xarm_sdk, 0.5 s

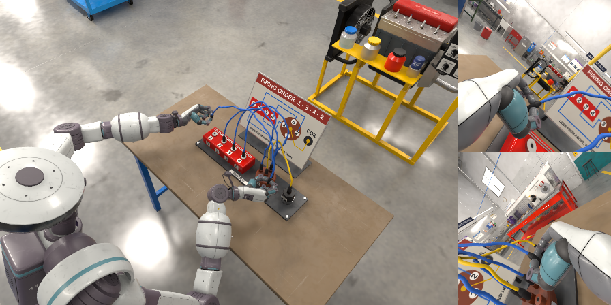R 838 -165 142, 96 13 -26, 13 -99 0, 1, tips 27 42 133, 27 70 135, 9 56 78. L 903 314 129, 59 -77 -27, -79 -61 0, 1, tips 24 -42 133, 27 -71 135, 9 -56 78. Base. Camera 173 -640 1369, 41 46 -79, 75 -66 0
right.set_servo_cartesian([837.9, -164.8, 142.5, 179.8, -75.1, 7.6])
right.set_gripper_position(10)
right.move_thumb(27.2, 41.5, 133.0)
right.move_index(27.1, 70.5, 134.7)
right.move_middle(8.8, 56.2, 78.3)
left.set_servo_cartesian([903.1, 314.2, 129.2, -179.5, -74.6, -53.1])
left.set_gripper_position(8)
left.move_thumb(24.2, -42.0, 132.9)
left.move_index(27.3, -71.0, 134.5)
left.move_middle(8.9, -56.1, 78.5)
base.move(0.0, 0.0, 0.0)

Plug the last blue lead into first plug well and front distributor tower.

right.set_servo_cartesian([838.8, -164.3, 140.7, 179.8, -75.0, 7.7])
right.set_gripper_position(4)
right.move_thumb(29.6, 57.6, 126.0)
right.move_index(30.9, 54.6, 125.0)
right.move_middle(8.8, 56.3, 78.2)
left.set_servo_cartesian([904.4, 313.9, 128.0, -179.5, -74.6, -53.0])
left.set_gripper_position(0)
left.move_thumb(27.7, -57.5, 126.3)
left.move_index(29.7, -56.6, 126.6)
left.move_middle(8.9, -56.2, 78.4)
base.move(0.0, -0.1, 0.0)
